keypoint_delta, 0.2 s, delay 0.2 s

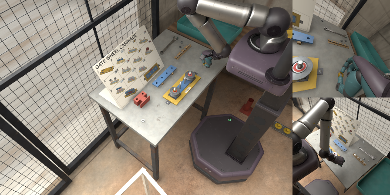R 305 1026 978, 0 100 0, -30 0 95, 5, tips 18 32 106, 18 60 108, 7 45 62, -10 41 56, -22 42 51. Base. Camera 1883, -5 81 59, 100 6 0

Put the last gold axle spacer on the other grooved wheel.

R441478459504501508495501492t500505497i501493497m500500500r500502499l500500500 B500500500
